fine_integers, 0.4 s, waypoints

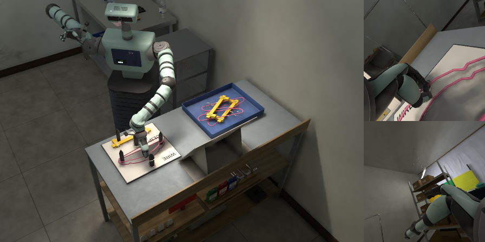R 407 -180 1411, 80 60 -6, 54 -67 51, 81, tips 13 -10 103, 18 89 104, 3 90 105. L 689 236 877, 6 4 -100, -80 -59 -7, 0, tips 15 -32 91, 16 -43 92, 6 -38 53. Base. Camera 1881 590 2349, -71 -9 -69, -14 99 2
40654,-17994,141067,-18590,-12365,-21058,8060,1260,-1033,10330,1783,8898,10428,338,8962,10528,68867,23599,87741,-27469,13888,-624,0,1465,-3191,9051,1584,-4342,9235,564,-3756,5311,0,0,0

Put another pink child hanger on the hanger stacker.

40715,-17914,141085,-18589,-12377,-21058,8060,1258,-1031,10331,1784,8896,10429,337,8960,10529,68669,23571,84141,-27672,13962,-595,0,1553,-3792,8773,1699,-3762,8852,564,-3760,5306,13,-16,-4
